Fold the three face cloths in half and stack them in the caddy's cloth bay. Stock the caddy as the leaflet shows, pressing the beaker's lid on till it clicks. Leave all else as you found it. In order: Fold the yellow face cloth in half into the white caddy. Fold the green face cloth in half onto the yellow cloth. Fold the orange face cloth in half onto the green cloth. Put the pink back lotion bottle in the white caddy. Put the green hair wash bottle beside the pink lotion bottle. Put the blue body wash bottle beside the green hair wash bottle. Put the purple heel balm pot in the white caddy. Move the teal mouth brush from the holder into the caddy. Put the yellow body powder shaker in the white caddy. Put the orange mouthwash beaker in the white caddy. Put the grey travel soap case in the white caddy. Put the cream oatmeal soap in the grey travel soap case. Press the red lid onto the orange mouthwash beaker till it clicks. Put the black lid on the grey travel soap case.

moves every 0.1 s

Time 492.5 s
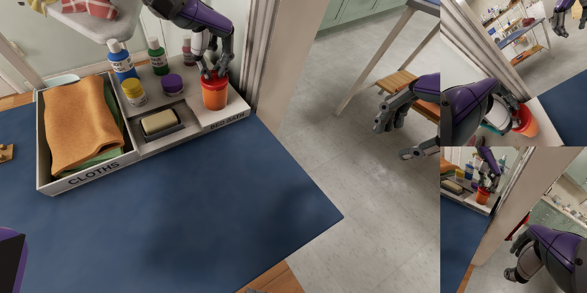C555 R569557295500600500478500598034t515522624i521571626m504571625r488572622e628523220 L499559339501600499416501445009t515467624i524442625m505444625r490457555e412500294 E508556

hold
L499501502t500485496
L500500502
L501501502
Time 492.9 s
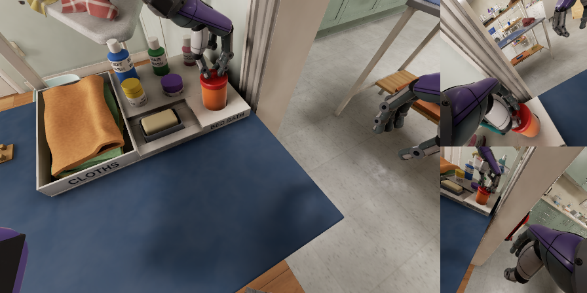C555 R569557295500600500478500598034t515522624i521571626m504571625r488572622e628523220 L499559340501600499416500445009t515467624i524442625m505444625r490457555e412500294 E508556

L502501501
L503500499
L502501499
L501502500t500487496i499507498m500506497
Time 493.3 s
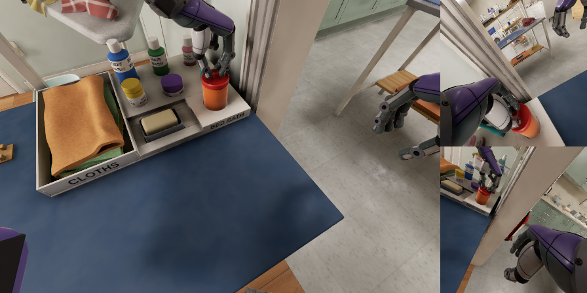C555 R569557295500600500478500598034t515522624i521571626m504571625r488572622e628523220 L500559340501600499416501445009t514467624i524442625m506443625r490457555e413500294 E508556

L500503501t500489496i499506498m500505497
L499503500t501487496i499507498m500506497
L499504500t501486495i498508498m500507497
L500503500t501485495i498508497
L501502499
L500502499
L500501499
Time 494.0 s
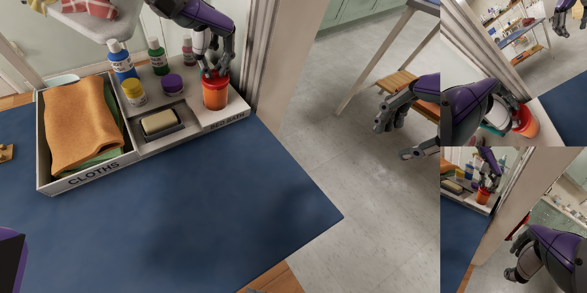C555 R569557295500600500478500598034t515522624i521571626m504571625r488572622e628523220 L500559340501600499417501445009t514467624i524442625m506443625r490457555e413500294 E508556

L500500498
L500501498
L500500498t501487496i499507498m500506497
Lt501490497i499505498m500505498
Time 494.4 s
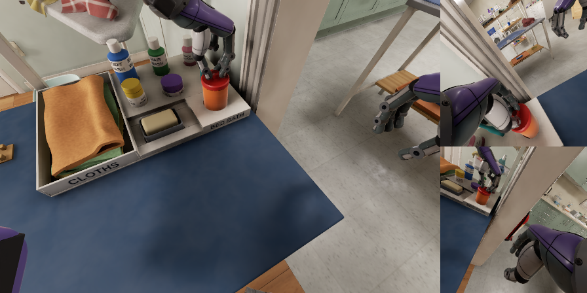C555 R569557295500600500478500598034t515522624i521571626m504571625r488572622e628523220 L500559339501600499416501445009t514467624i524442625m506443625r490457555e412499294 E508556

L499501499t501488496i499506498
L499502500t501490497
L499503500t501489497
L500504500t501487496i498507498m500506498
